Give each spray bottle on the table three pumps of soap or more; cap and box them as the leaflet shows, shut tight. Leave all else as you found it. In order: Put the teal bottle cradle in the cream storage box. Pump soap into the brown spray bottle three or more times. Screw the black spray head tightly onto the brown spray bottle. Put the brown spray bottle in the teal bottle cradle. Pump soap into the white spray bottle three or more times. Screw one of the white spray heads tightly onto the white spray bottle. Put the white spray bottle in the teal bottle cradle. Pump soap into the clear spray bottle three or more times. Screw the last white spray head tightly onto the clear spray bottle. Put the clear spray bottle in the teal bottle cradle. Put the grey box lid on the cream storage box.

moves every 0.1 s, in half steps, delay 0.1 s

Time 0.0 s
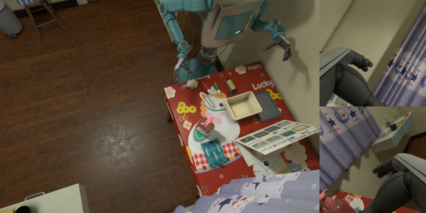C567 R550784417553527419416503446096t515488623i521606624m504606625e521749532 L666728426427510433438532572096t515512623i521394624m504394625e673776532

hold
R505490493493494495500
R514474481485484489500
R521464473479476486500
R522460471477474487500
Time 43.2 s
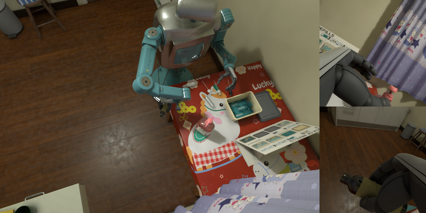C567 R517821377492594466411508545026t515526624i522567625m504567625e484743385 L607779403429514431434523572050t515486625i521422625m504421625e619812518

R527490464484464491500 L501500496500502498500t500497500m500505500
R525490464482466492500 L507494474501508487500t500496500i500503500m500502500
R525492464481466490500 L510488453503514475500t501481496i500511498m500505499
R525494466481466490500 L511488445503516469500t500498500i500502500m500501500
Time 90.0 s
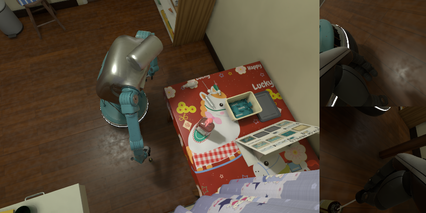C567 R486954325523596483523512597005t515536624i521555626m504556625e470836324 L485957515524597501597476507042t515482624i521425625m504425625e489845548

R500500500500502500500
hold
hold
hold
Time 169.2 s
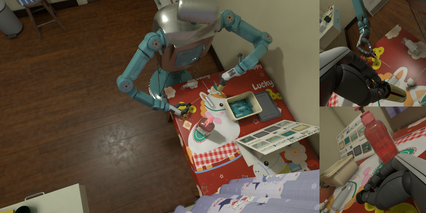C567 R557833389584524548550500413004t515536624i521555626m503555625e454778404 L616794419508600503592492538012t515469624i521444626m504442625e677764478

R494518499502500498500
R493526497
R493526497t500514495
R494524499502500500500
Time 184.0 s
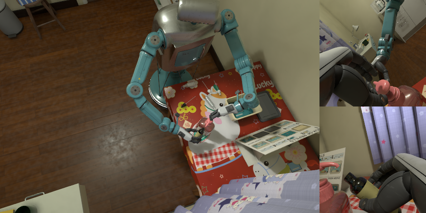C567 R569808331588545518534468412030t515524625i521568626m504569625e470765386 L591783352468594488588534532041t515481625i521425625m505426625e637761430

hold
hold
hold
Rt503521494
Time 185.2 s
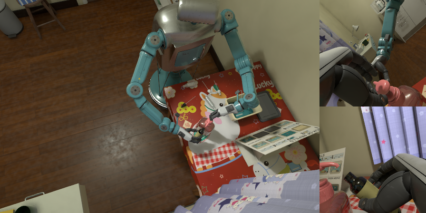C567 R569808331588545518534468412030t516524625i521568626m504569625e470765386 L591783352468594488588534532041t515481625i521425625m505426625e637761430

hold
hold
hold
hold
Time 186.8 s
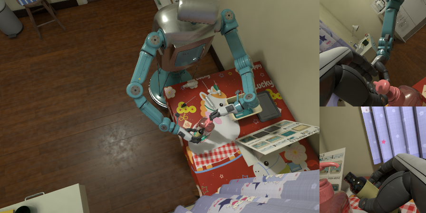C567 R569808331588545518534468412030t516524625i521568626m504569625e470765386 L591783352468594488588534532041t515481625i521425625m505426625e637761430

R505494503 L501518496
R508486507 L503532493
R510482506 L501526496
R510484506 L500512498
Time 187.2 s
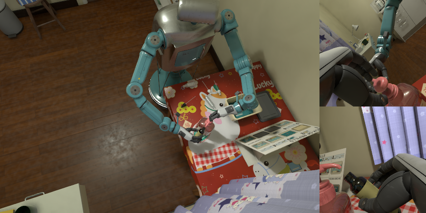C567 R570807332588545518534468412030t516524625i521568626m504569625e470765386 L591786351468594488588534532041t515481625i521425625m505426625e636762430

R505494505 L500514500
R502504502 L500526500
R500510498 L500536500
R500514498 L500540500m499500501
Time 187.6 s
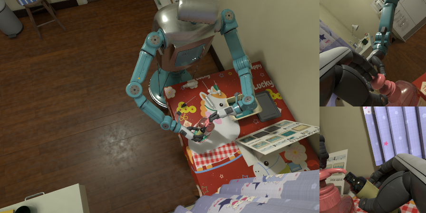C567 R571805333588545518534468412030t516524625i521568626m504569625e469765386 L591789351468594488588534532041t515481625i521425625m505425624e635763431

R500514500 L500538500
R500510500 L500538500m499499503
L502534500
Li500501500
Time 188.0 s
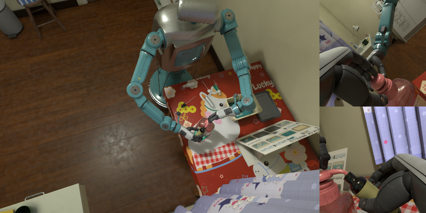C567 R571807333588545518534468412030t516524625i521568626m504569625e470766386 L590792351466593486588536532041t515481625i521425625m504425623e635765431

Lm500500504
hold
Lm500501504
Li499501500m500501504
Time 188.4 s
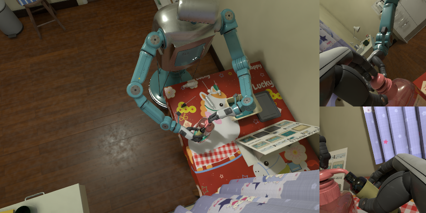C567 R571807333588545518534468412030t516524625i521568626m504569625e470766386 L591792351466593486587537531042t515481625i521425625m504424624e635765431

R501502496
R501504494 Lm499502504
hold
hold
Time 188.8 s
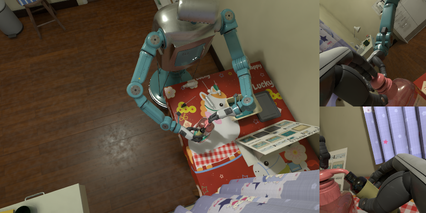C567 R571807333588545518534468412030t516524625i521568626m504569625e471766386 L591791351465593485587538531042t515481625i521425625m504423625e635765431

Lm500504503
Lm501505502
Lm501506502
Li501500500m501507501
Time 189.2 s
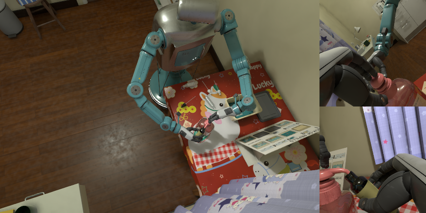C567 R571807333588544518534468412030t516524625i521568626m504569625e471766386 L591791351465593485587538531042t515481625i521426625m503422627e635765431

hold
Lm500507501
Lm500506501
hold
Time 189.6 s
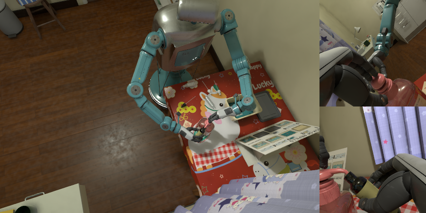C567 R571807333588545518534468412030t516524625i521568626m504569625e471766386 L591791351465592485587538531041t515481625i521426625m504424626e635765431

Lm500505501
Rt501521494
hold
hold
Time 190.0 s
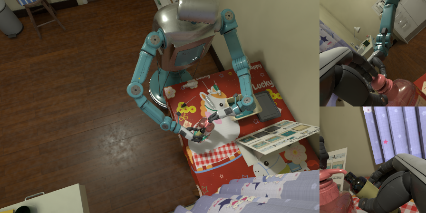C567 R571807333588545518534468412030t516524625i521568626m504569625e471766386 L591791351465593485587538531040t515481625i521426625m504426625e635765431

Lm500503502
Lm500502502
Lm499502502
hold
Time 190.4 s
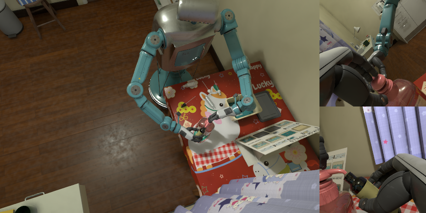C567 R571807333588545518534468412030t515524625i521568626m504569625e471766386 L591791351465593485587538531040t515481625i521426625m505427625e635765431

Lm499501502
hold
Lm500501503
hold
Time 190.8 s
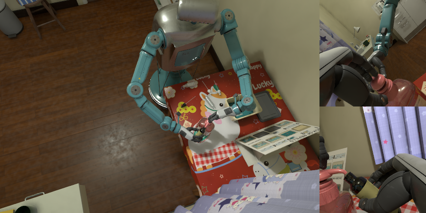C567 R571807333588545518534468412030t515524625i521568626m504569625e471766386 L591791351465593485587537531040t515481625i521426625m504426624e635765431

hold
Lm499501503
hold
hold
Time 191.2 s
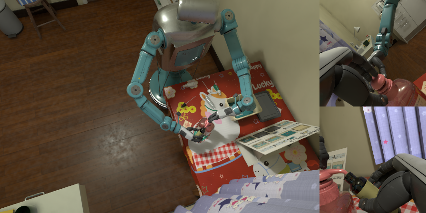C567 R571807333588545518534468412030t515524625i521568626m504569625e471766386 L591791351465593485587537531041t515481625i521426625m504425625e635765431

hold
hold
Lm500501503
hold
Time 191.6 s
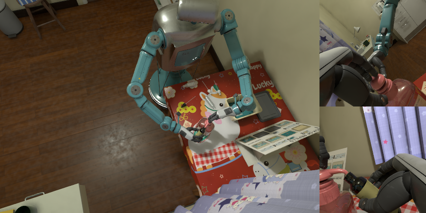C567 R571807333588545518534468412030t515524625i521568626m504569625e471766386 L591791351465593485587538531041t515481625i521426625m504425625e635765431

hold
hold
hold
Lm500502502
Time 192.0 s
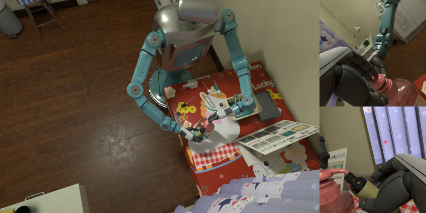C567 R571807333588545518534468412030t515524625i521568626m504569625e471766386 L591791351465593485587538531041t515481625i521426625m504424625e635765431

hold
hold
Lm500503502
hold
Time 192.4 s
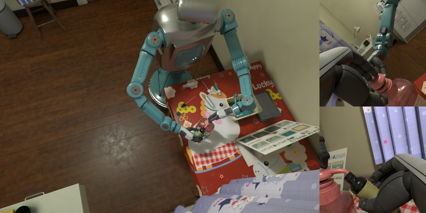C567 R571807333588545518534468412030t515524625i521568626m504569625e471766386 L591791351465593485587538531041t515481625i521426625m504424625e635765431

hold
hold
hold
Lm501504502
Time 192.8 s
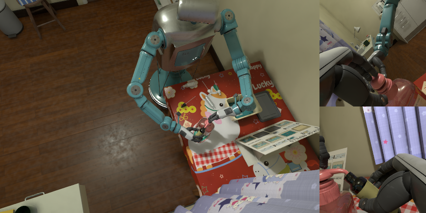C567 R571807333588545518534468412030t515524625i521568626m504569625e471766386 L591791351465593485587538531041t515481625i521426625m504424625e635765431

hold
hold
hold
hold
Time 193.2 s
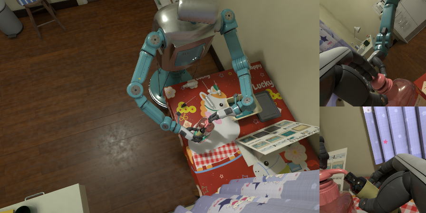C567 R571807333588545518534468412030t515524625i521568626m504569625e471766386 L591791351465593485587538531041t515481625i521426625m505425625e635765431

Lm499503502
hold
hold
L500532502
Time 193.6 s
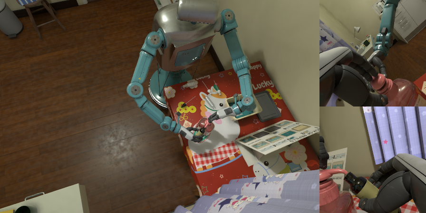C567 R571807333588545518534468412030t515524625i521568626m504569625e471766386 L591791351465593485587538531041t515481625i521426625m504425625e635765431

L500528500
L500522500
R500502498 L500518500
Lm499501502
